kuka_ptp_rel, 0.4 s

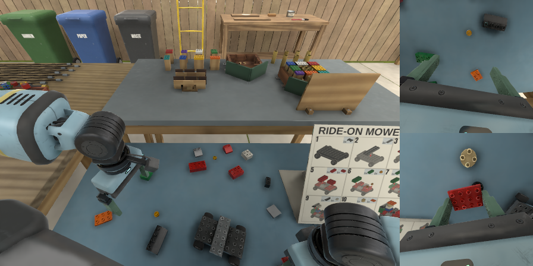R joints 110 43 -104 130 72 -80 56, 357 -161 802, 0 -1 -100, -55 84 -1, 63. L joints 134 67 -119 135 84 -75 -24, 360 282 861, 0 0 -100, -100 3 0, 109. Torso joints 389. Base. Head 20 43. Camera 199 28 1298, 69 25 -68, 34 -94 0

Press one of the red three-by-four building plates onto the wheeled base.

R: PTP_REL {A1 3.28, A2 -19.90, A3 1.72, A4 -9.79, A5 6.14, A6 -1.05, A7 -30.62}
R: GRIP(53.2)
L: PTP_REL {A1 0.33, A2 0.08, A3 0.21, A4 0.11, A5 0.29, A6 -0.25, A7 -0.02}
SET_torso({t1 -1.8})
